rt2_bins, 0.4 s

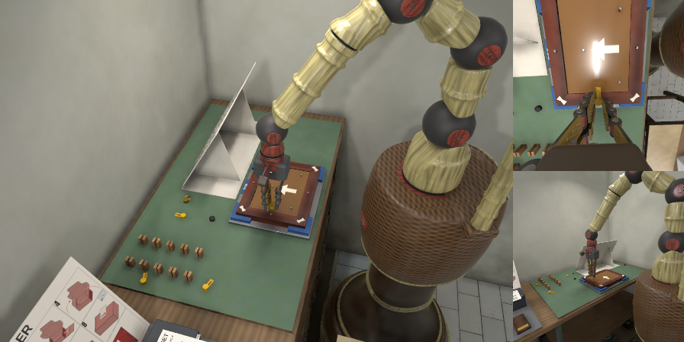R 496 6 97, 0 0 -100, -94 35 0, 14. Base. Camera 576 845 1035, -3 -72 -69, -100 7 -3

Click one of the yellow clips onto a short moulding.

0 128 127 128 128 128 128 255 128 128 128
